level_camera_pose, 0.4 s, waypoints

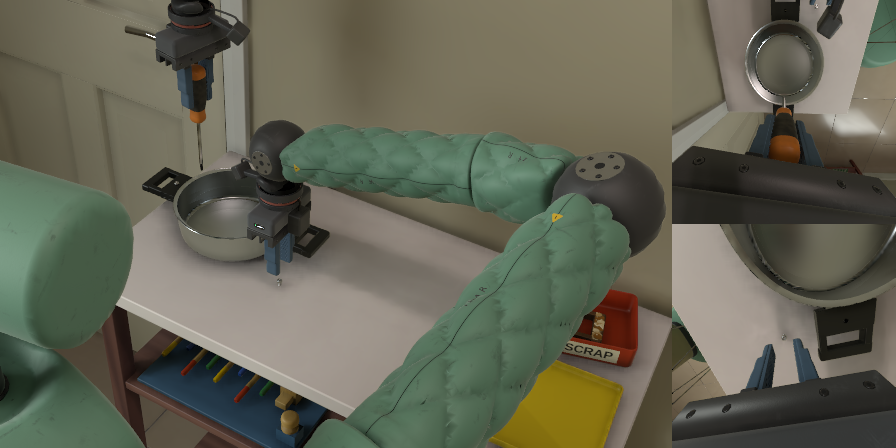R -51 918 1053, 0 100 -1, 49 1 87, 27. L -192 723 1222, 0 100 0, -67 0 -75, 28. Base. Camera 972, 3 62 78, 100 -4 0
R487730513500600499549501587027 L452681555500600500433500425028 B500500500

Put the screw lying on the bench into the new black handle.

R487738513500600499549500587027 L452681555499600500433500425000
